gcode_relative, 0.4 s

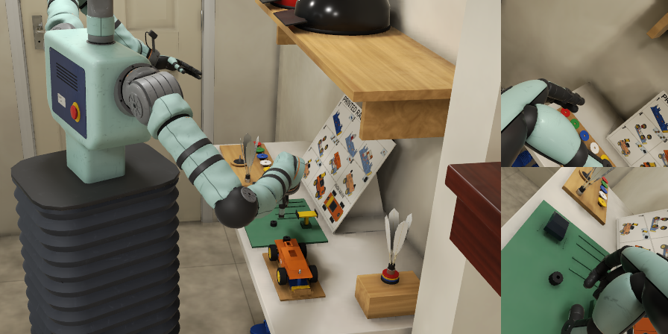R 389 -255 867, 0 -1 -100, 64 77 -1, 14, tips 14 21 90, 14 58 91, 6 37 62. L 428 297 1106, 35 -90 -26, -84 -42 34, 81, tips 13 10 103, 18 -89 104, 3 -89 105. Base. Camera -619 -1516 1747, 53 74 -42, 82 -57 3

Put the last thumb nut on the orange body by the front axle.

T1 G91 G1 X10.3 Y17.5 Z-10.6 A0.7 B0.1 C-11.3 S13.7
T2 G91 G1 X0.1 Y0.4 Z-0.1
